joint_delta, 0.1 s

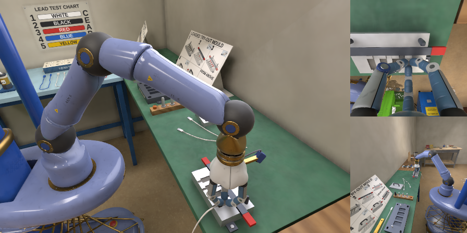R joints 16 34 -15 81 9 65 73, 534 -233 45, 1 -1 -100, -25 -97 1, 5, tips 0 -10 147, 10 5 147, -10 5 147. Torso joints 427. Base. Camera 387 -556 532, 7 83 -55, 99 -11 -4

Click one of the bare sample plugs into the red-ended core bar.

R498507502493502501501501t500499501i504496501m502499499 B500500500
